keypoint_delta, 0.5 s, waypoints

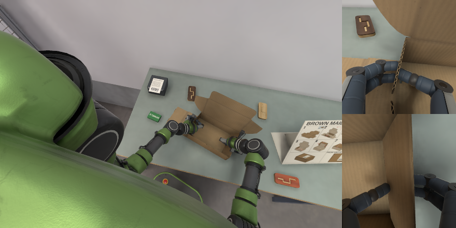R 344 902 259, 11 98 18, 85 0 -52, 31, tips 0 -23 128, 12 25 130, -12 25 130. L 162 886 426, 47 56 68, 84 -4 -54, 0, tips 0 4 126, 12 -8 132, -12 -11 130. Base. Camera 926, 0 89 46, 100 0 0

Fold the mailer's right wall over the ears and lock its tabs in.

R504515503512503486503498490t500503500i500499499m500499500 L497512496506484507506484507t500485488i500515489m500516491 B500500500
